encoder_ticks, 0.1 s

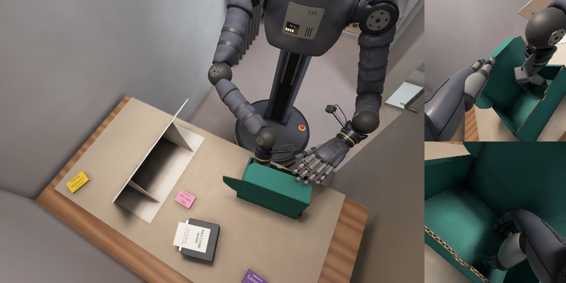R joints 59 3 -75 63 28 -61 52, 632 67 849, 0 0 -100, 97 24 1, 60, tips 15 9 125, 21 85 125, 4 84 125, -13 85 122, -28 87 109. L joints 14 22 -2 117 41 -65 -11, 564 191 1000, 40 -22 -89, -79 42 -46, 28, tips 56 -104 75, 27 -144 96, 4 -149 106, -18 -141 101, -40 -123 85. Torso joints 739. Base. Camera 946 64 1782, -40 -24 -89, -41 91 -7
2717,2082,1192,2768,2372,1357,2636,60,15,9,125,21,85,125,4,84,125,-13,85,122,-28,87,109,2210,2299,2021,3381,2517,1310,1922,28,56,-104,75,27,-144,96,4,-149,106,-18,-141,101,-40,-123,85,739,0,0,2048

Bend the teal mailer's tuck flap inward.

2708,2076,1187,2745,2371,1370,2637,65,20,8,125,21,85,125,3,90,127,-13,85,122,-28,86,109,2243,2304,2019,3379,2521,1279,1941,28,55,-104,75,27,-143,97,3,-150,106,-18,-144,99,-40,-123,85,738,0,0,2048
